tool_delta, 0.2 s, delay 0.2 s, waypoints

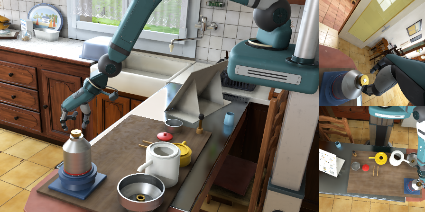R -250 511 993, -7 98 16, -92 0 -39, 27, tips 15 18 125, 15 76 126, 7 43 74. Camera 750, 2 39 92, 100 -6 0

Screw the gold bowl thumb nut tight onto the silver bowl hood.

R500500500500499499501t500500500i500501500m500500500
